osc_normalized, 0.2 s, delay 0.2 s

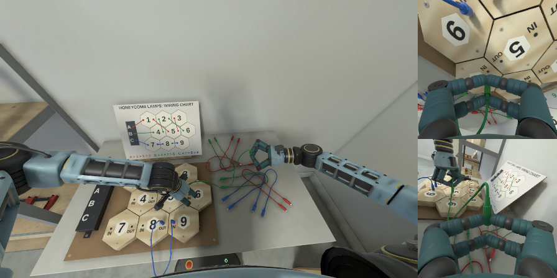R 458 -202 187, 28 92 -28, 93 -20 30, 5, tips 19 -10 108, 19 11 108, -19 4 107, -19 -6 107. L 357 70 97, 15 -16 -97, 71 71 -1, 0, tips 19 4 110, 19 -7 110, -19 -9 108, -19 9 108. Base. Head -5 48. Camera 132 -8 671, 67 -6 -74, -9 -100 0

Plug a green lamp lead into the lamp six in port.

[0.000, 0.000, 0.000, 0.000, 0.000, 0.000, 1.00, 0.000, 0.000, 0.000, 0.000, 0.000, 0.000, 0.000, 0.000, 0.000, 0.000, 0.000, 0.000, 0.000, 0.000, 0.000, 0.000, 0.000, 0.000, 1.00, 0.000, 0.000, 0.000, 0.000, 0.000, 0.000, 0.000, 0.000, 0.000, 0.000, 0.000, 0.000, 0.000, 0.000, 0.000, 0.000, 0.000]
